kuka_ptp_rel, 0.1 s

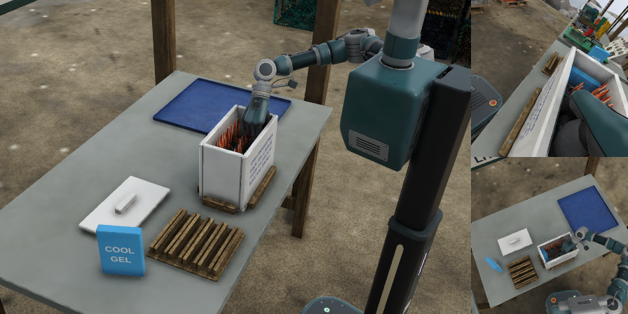R joints 72 43 -92 92 113 -64 -64, 454 -69 146, -14 -6 -99, -26 97 -2, 9, tips 15 29 125, 15 64 126, 7 43 69, -10 41 61, -21 40 55. Torso joints 733. Base. Camera -326 1082 1063, 50 -65 -58, -77 -63 4

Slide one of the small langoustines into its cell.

PTP_REL {A1 0.02, A2 -0.25, A3 0.05, A4 -0.19, A5 -0.01, A6 -0.04, A7 0.09}
GRIP(0.0)
